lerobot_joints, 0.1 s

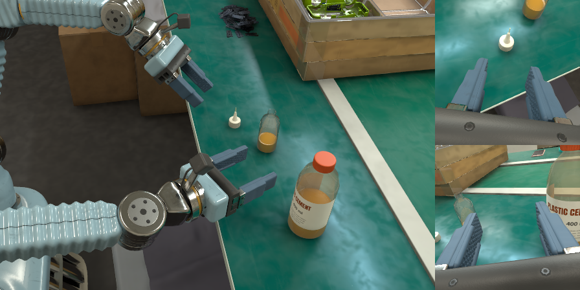R joints -7 5 -4 98 88 19 69, 646 -194 852, 90 42 -8, 42 -91 0, 66. L joints -14 13 12 80 -14 47 171, 600 69 816, 64 -40 -65, -53 -85 1, 47. Torso joints 140. Camera 450 -718 1435, 17 70 -69, 98 -20 4
{"right_j1.pos": -6.7, "right_j2.pos": 5.0, "right_j3.pos": -3.9, "right_j4.pos": 97.7, "right_j5.pos": 88.2, "right_j6.pos": 19.1, "right_j7.pos": 69.2, "right_grip.pos": 70, "left_j1.pos": -13.7, "left_j2.pos": 13.1, "left_j3.pos": 12.4, "left_j4.pos": 80.3, "left_j5.pos": -14.0, "left_j6.pos": 46.5, "left_j7.pos": 171.4, "left_grip.pos": 50, "t1.pos": 140.0}

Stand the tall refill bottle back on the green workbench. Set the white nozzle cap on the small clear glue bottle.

{"right_j1.pos": -8.7, "right_j2.pos": 9.4, "right_j3.pos": -1.4, "right_j4.pos": 97.9, "right_j5.pos": 95.7, "right_j6.pos": 19.5, "right_j7.pos": 61.3, "right_grip.pos": 70, "left_j1.pos": -19.4, "left_j2.pos": 17.7, "left_j3.pos": 6.7, "left_j4.pos": 75.1, "left_j5.pos": -14.4, "left_j6.pos": 46.7, "left_j7.pos": 172.6, "left_grip.pos": 49, "t1.pos": 140.7}
